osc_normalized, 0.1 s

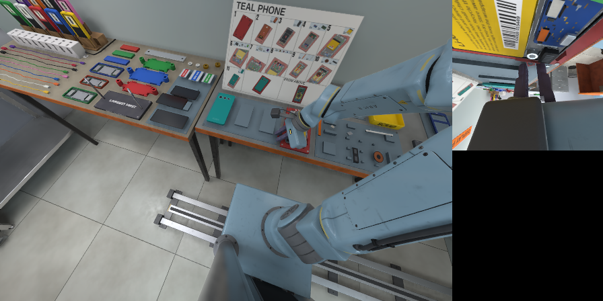R 358 115 840, -3 44 -90, -92 -37 -15, 14. Base. Camera 0 204 1310, 44 14 -89, 31 -95 0

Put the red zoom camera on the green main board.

[0.000, -0.003, -0.001, 0.000, 0.000, 0.000, 0.62, 0.000, 0.000, 0.000]
